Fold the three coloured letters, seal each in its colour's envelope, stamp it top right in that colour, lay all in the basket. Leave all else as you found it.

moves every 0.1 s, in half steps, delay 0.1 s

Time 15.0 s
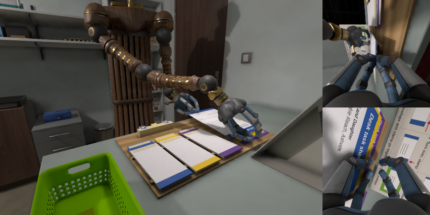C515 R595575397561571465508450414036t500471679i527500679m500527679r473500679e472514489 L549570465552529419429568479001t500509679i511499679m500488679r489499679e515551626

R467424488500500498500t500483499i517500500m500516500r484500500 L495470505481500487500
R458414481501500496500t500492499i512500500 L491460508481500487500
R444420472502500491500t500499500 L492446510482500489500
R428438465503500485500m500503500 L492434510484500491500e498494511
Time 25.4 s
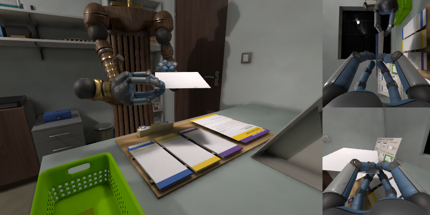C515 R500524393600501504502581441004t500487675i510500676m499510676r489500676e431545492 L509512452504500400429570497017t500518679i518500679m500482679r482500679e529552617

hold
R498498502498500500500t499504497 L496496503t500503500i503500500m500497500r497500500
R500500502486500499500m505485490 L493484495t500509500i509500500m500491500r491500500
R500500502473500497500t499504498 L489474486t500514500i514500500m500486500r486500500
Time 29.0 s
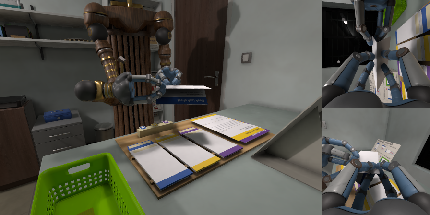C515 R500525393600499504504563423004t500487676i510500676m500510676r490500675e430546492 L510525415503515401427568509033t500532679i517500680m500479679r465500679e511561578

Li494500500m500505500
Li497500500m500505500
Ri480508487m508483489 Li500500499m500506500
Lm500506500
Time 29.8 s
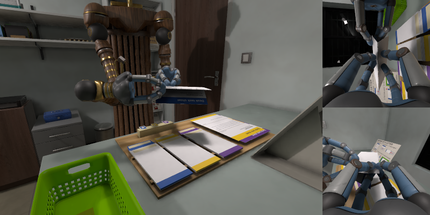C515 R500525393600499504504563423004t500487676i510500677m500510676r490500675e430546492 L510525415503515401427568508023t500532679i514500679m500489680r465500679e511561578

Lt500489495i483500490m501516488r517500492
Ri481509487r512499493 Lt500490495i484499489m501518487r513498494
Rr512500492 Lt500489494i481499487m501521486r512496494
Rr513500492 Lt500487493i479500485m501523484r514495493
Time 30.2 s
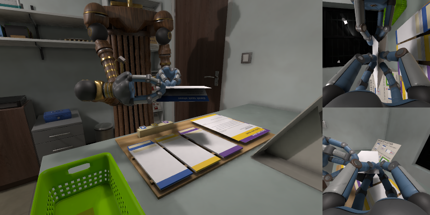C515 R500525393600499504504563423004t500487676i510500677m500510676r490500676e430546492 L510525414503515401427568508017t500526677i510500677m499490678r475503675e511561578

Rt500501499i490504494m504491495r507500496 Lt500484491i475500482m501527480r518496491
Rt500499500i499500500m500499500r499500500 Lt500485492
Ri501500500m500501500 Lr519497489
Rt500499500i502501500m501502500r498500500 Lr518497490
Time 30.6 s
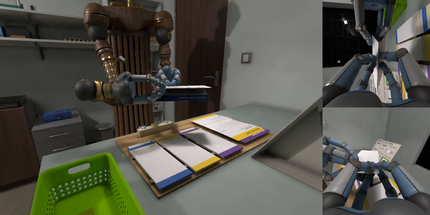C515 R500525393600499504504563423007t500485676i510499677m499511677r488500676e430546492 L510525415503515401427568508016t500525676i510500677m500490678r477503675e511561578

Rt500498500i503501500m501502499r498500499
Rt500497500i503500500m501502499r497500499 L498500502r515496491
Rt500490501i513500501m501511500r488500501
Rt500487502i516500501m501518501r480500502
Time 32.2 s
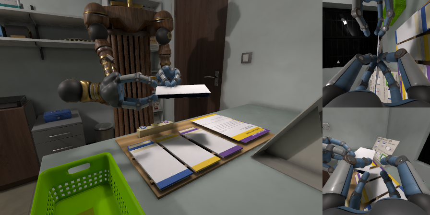C515 R491525386599502510506569427043t500469679i531500679m500531679r459498681e430541483 L510525414503516401427568509008t500520674i507503675m497493676r484504671e511561577

R472506544513478502500r508502498e459508487 Lt500494497i479497485
R493510548522484500500r508501498e467516508 Lr510495494
R509510545526488499500e475518517
R511508537524492499500r504500499e483514515
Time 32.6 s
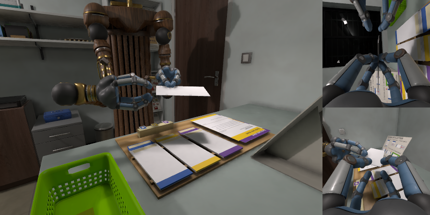C515 R486527396597501524515577438043t500469679i531500679m500531679r467500679e423543481 L510525415503516401427568509007t500520674i506503675m496493676r484504671e511561578

R507504525516496499500 Lr511495493
R503502514
hold
hold
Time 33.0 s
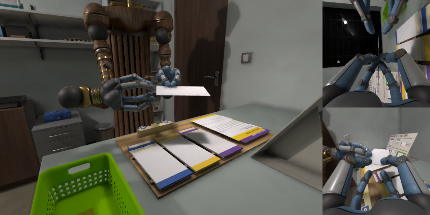C515 R488529400596498526516583447043t500469679i531500679m500531679r469500679e420546484 L510525415503516401427568509007t500520674i506503675m496493676r484504671e511561577

R510498512502498502500t500502500i497500500m500497500r503500500
R524498522505498503500t500505500i495500500m500495500r505500500
R535498522503500504500m500494500 L501498504r511494493
R538498517t500505500i495500500m500494500r505500500
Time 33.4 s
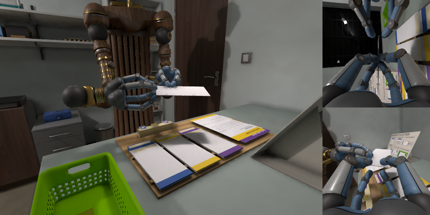C515 R491529402596499527516584449036t500472679i528500679m500528679r472500679e421546486 L510525414503516401427568509007t500520674i506503675m496493676r484504671e511561577

R535498512t500505500i495500500m500494500r505500500
R524500510t500505500i495500500m500494500r505500500
R511500506t500505500i495500500m500494500r506500500
R503498504t500505500i495500500m500494499r506500500
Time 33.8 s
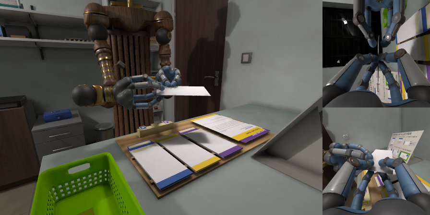C515 R498529404596499527515584449024t500478679i522500679m500521680r478500679e422547488 L510525415503516401427568509007t500520674i506503675m496493676r484504671e511561578

Rt500505500i495500500m500494499r506500500
Rt500505500i494500500m500494500r506500500 Lt499494497
Rt500505500i494500500m500495500r506500500 Lt499494497r512493492
Rt500505500i494500500m500495500r506500500 Lt499494497
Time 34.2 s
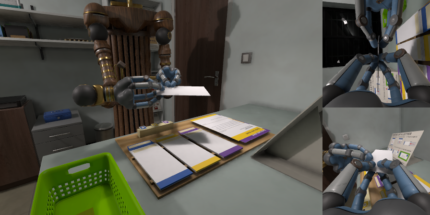C515 R498529404596499527515584449011t500484679i516500679m500515679r485500680e422547488 L510525415503516401427568509007t500520674i506503675m497493676r484504671e511561578

Rt500501500i494500499m500494499r507500499 Lt499494497
Rt500504497i494500496m500493496r507500496 Lt499494497
Rt500511493i483501489m500483489r517500489 Lt499494497
Rt500519488i474501482m500474481r526500481 Lt499494497
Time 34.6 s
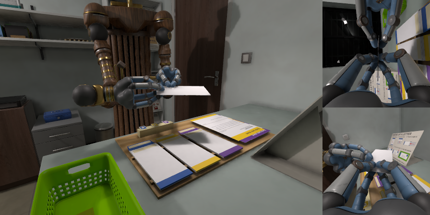C515 R498529404596499527515584449006t500486679i513499679m500512679r488500680e422547488 L510525415503516401427568509007t500520674i506503675m497493676r484504671e511561578

Rt500520488i472501481m500472480r528500480 Lt499494497
Ri473501481m500473481 Lt499494497
Ri474501482 Lt499496498i484498489m503518488r509496494
Lt500499499i494499496m501506496r503498498
Rt500518488 Lt500501500i501500500m500499500r499500500
Lt500501500i501500500m500499500
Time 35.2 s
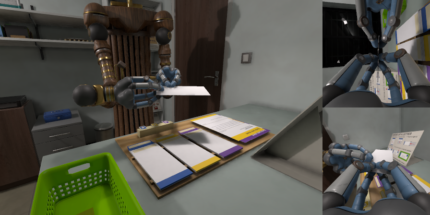C515 R498529404596499527515584449003t500489678i511499678m500510678r489500678e422547488 L510525415503516401427568509009t500521674i507503675m497492676r484504671e511561578

Lt500501500i501500500m500499500r498499500
Lm500500499
L499498504i500500499r499499500
L497498519
Ri474502482r527498480 L499496537
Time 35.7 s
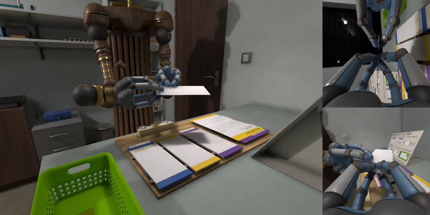C515 R498529404596499527515584449002t500489678i511499678m500510678r489500678e422547488 L510525415503516401427568509013t500523675i509503676m497490676r482504671e511561578

L499484549
R498500502 L501468549502500500500i500499500m501500500
R494514501500504502500 L504442520506498501500t500503502i509498502m502492501r495498504
R486532499500508502500 L505424483511498502500t500504503i515498503m503485502r493497506
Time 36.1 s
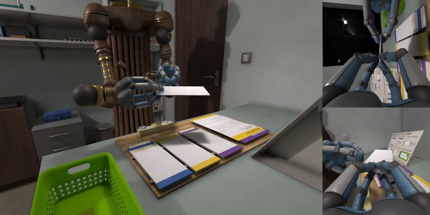C515 R498529404596500527515584448002t500489678i511499678m500510678r490500678e422547488 L510521425503517402427568509013t500523675i510503675m497490676r482504671e516560585

R477546498498510502500 L501452449516498507500t500503503i514498503m502486502
R469554500499512504500 L497496429521498512500t500501502i510499502m501490502r497498504
R465546509499518506500 L499522421524496518500i505499501m501495501
R461534522500522508500 L503534418525494526500t500500501r499499501
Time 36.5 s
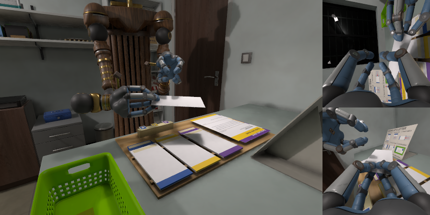C515 R492540404598503518507585447002t500489678i511499678m500510678r490500678e418550493 L511515412503530405422560517031t500526678i525501678m499475678r475501678e501560563

R461520530500524508500 L501538416526492532500
R459508532498524509500 L501542416529488535500
R459502532498524509500 L498544415529486535500
R459502532500524508500i475503483r527497481 L500544414529486533500
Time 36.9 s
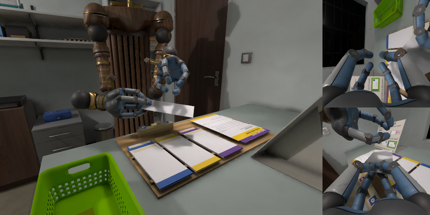C515 R484544409599510500491584446002t500489678i511499678m500510678r490500678e407557509 L510525393499549413409536521033t500526679i526500679m500474679r474500678e488552539

R462500534500524508500 L500544414530486529500
R462500534500524508500 L502544414528486521500
R464502535497522507500 L500542413527490513500
R464502535497522507500 L500544414526492507500
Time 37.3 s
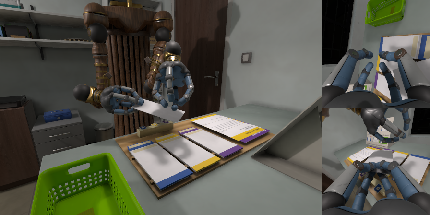C515 R475545415597517481475583449002t500489678i511499678m500510678r490500678e393561526 L510536373496567426402513517033t500526679i526500679m500474679r474500678e481538516

R462500534500524508500 L501546418522498498500
R462500534500524508500 L502548422517504491500
R464502533498524509500 L503550430512508486500
R464502533498524509500e439482562 L507554440505512481500
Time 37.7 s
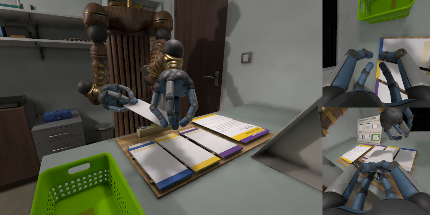C515 R466546422590524464461580455002t500489678i511499678m500510678r490500678e378560542 L509547355497578437403512520033t500526679i526500679m500474679r474500678e483522497

R464500535498524509500 L506556448500516478500
R466500535498524509500 L506556454498520478500
R463502531498524509500 L508556456496520478500
R465502531498522509500 L508558458496516478500
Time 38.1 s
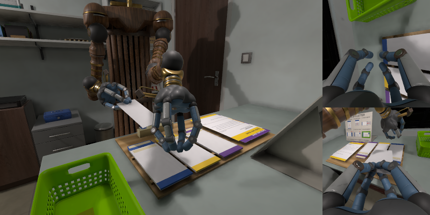C515 R457546428580529447447576462002t500489678i511499678m500510678r490500678e365555557 L510559342502579439409527533033t500526679i526500679m500474679r474500678e489513489

R469500528499520506500 L506556466497512484500
R474500525499518504500 L503548481496510491500
R485500517499512504500 L501538494497506494500
R496498509i475504483m501473481r527496481 L498530502
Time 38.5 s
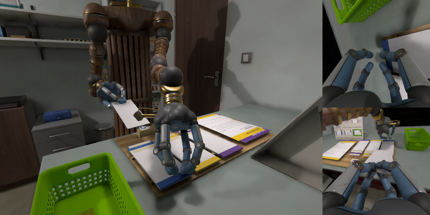C515 R450547433570532436439573470002t500489678i511499678m500510678r490500678e361550570 L511570335504578437416537540033t500526679i526500679m500474679r474500678e496505483

L499522506
L500518508
L499510506
Lr499500501
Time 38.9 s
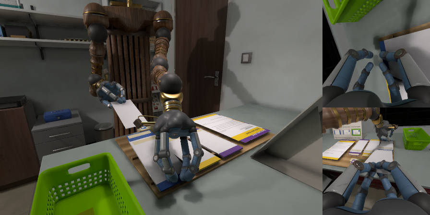C515 R450547433569533436438573471002t500489678i511499678m500510678r490500678e361549572 L511575335505578437416537540033t500526679i526500679m500474679r474499678e497505483

Lr499501501
Lt500501500
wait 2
R512504477
R524508455502502500500 Lr498502501
R531512447 Lt500501501
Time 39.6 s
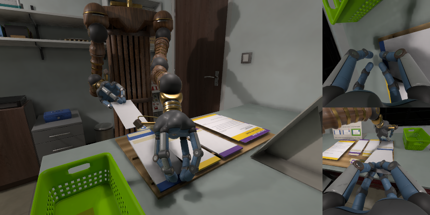C515 R451547431569533436438573471002t500489678i511499678m500510678r490500678e362551570 L511575336505578437416537540033t500526678i526500679m500474679r474499679e497505483

R532512453 Lr498503501
R523512471e517514462
R510512490
R502514500
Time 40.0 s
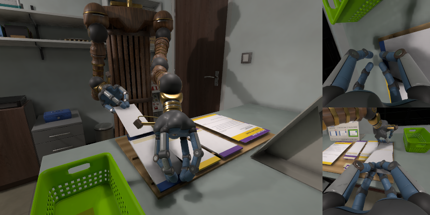C515 R457551421569533435438573472002t500489678i511499678m500510678r490500678e369555559 L511575335505578437416537540033t500526679i526500679m500474679r474500679e497505483

R500514502 Lt500502500r497502500
R500512502
R502508500i475505483r527495481
R507506495 Lr497502501
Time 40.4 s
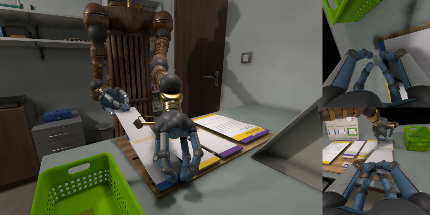C515 R457554420569533435438573472002t500489678i511499678m500510678r490500678e369555559 L511575335505578437416537540033t500526679i526500679m500474679r474500678e497505483

R512508488498500498500 Lt500501501
R517514481493500495500 Lr497502502
R518522474491500494500
R521524470493500495500 Lr497502502
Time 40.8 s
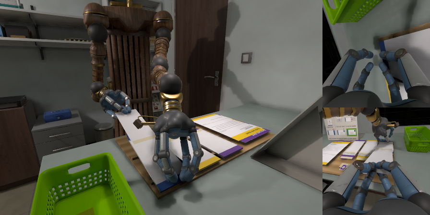C515 R459556417569530435439574470002t500489678i511499678m500510678r490500678e370556557 L511575335505577437416537540033t500527679i526500679m500474679r474500678e497505483

R522522467493500497500
R524516467495500497500 Lr497502501
R521512472
R514504485
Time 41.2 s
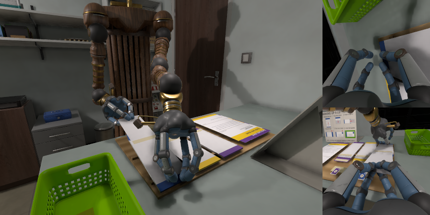C515 R464561409570525434442574466002t500489678i511499678m500510678r490500678e374558551 L511575335505578437416537540033t500527679i526500679m500474679r474500679e497506483

R506500497498500500500
hold
hold
Rt500514492i481504488m501479486r521496486 Lr496502501
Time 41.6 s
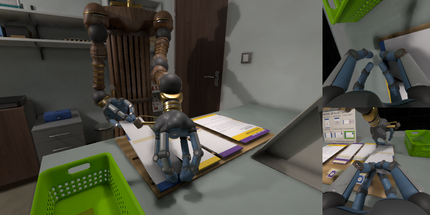C515 R466562407570524433442574466003t500488678i511499678m500511678r489500678e375558549 L511575335505578437416537540033t500527679i526500679m500474679r474500679e497506483

Rt500505497i493502496m500493496r507498496
Rt500499500i501500500m500501500r499500500
Rt500499500i501500500m500501500r499500500
Rt500498499i502500499m501501499r499500499
Rt500498499i502501499m501502499r499499499
Rt500494500i506501500m501506500r494499500
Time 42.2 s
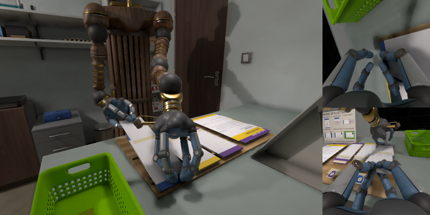C515 R466562407570524433442574466008t500486678i514499678m500513678r487501679e375558549 L511575335505578437416537540033t500527679i526500679m500474679r474500679e497506483

Rt500487501i513501501m500514500r486499500
Rt500489501
Rt500495501i507500501m500508501r492500501
Rm500502501r498500501
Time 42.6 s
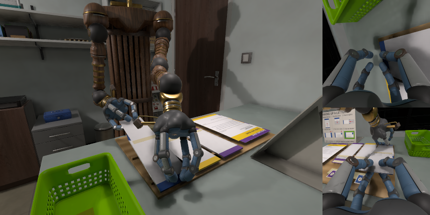C515 R466562407570524433442574466032t500474679i525500678m500525678r475500678e375558549 L511575335505578437416537540033t500527679i526500679m500474679r474500679e497506483

hold
R499498504
R494496513 Lt500500501
R488492525
R482490532505502505500
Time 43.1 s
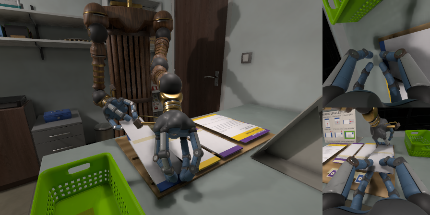C515 R465562408570524433442574466032t500475679i526500679m500526679r474500679e374558550 L511575335505578437416537540033t500526679i526500679m500474679r474500679e497506483

R480490532512502512500 Lt500501500
R488494523518500521500
R494498513524500528500
R496498509528502529500 Lr497502502
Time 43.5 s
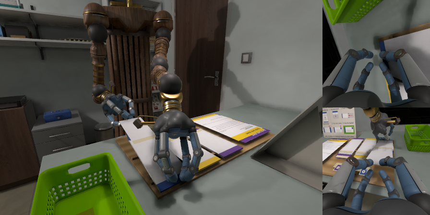C515 R461561414567536435435571472031t500475679i526500679m500526679r474500679e374557554 L511575335505578437416537540033t500526679i526500679m500474679r474500679e497505483

R497500507528502531500 Lt500501500
R500502502526502530500
R507504495523500526500
R516506479515500517500
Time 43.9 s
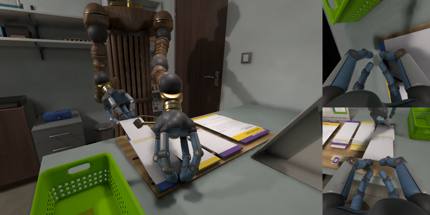C515 R460562416556561444421559486031t500475679i526500679m500526679r474500679e383560543 L511575335505578437416537540033t500527679i526500679m500474679r474500679e497506483

R527508462 Lr496502501
R535510451502500502500
R540510444
R540510440
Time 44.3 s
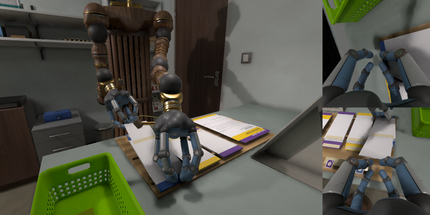C515 R465565408551569449417554490031t500475679i526500679m500526679r474500679e392561531 L511575335505578437416537540033t500527679i526500679m500474679r474500679e497506483

R536510440
R530510445
R528510452
R523508459
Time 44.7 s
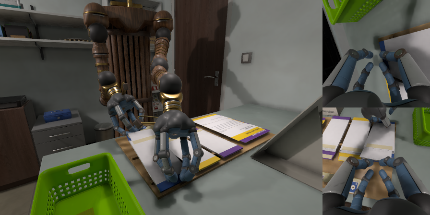C515 R472568394551569449417554490031t500475679i525500679m500526679r474500679e401560519 L511575335505578437416537540033t500526679i526500679m500474679r474500679e497506483

R518504468
R512502479
R510502486i501501500
hold
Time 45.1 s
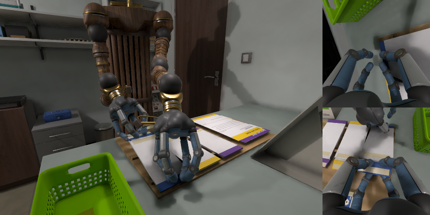C515 R476569386551569449417554490031t500475679i525499679m500526679r474500679e406558513 L511575335505578437416537540033t500526679i526500679m500474679r474500679e497506483

R502498500
hold
Lt500500499
R502496502
R503484504i502500501 Lt500501500
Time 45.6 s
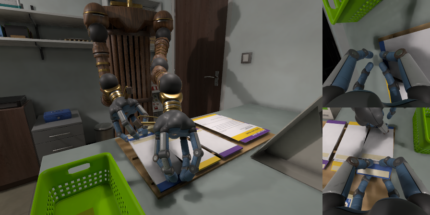C515 R477570385551569449417554490031t500475679i525500678m500526679r474500679e406558513 L511575335505578437416537540033t500526678i526500679m500474679r474500679e497506483

R505470503 Lt500500501
R506462501i501500501 Lr495502501
R506462497
R508464488i499500500
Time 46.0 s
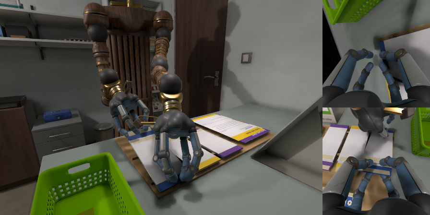C515 R478563385551569449417554490032t500475679i527500679m500526679r474500679e407558511 L511575335505578437416537540033t500526679i526500679m500474679r474500679e497506483

R512470479
R516482477m501500500
R513494481 Lr496503502
R491496506
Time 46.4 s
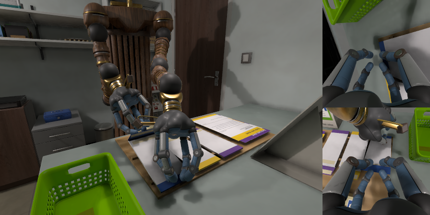C515 R480559380551569449417554490032t500474679i526500679m500526679r474500679e412556505 L511575335505578437416537540033t500526679i526500679m500474679r473500678e497506483

R467498533
R463514540495498495500
R471532528490496488500
R483542505485494483500
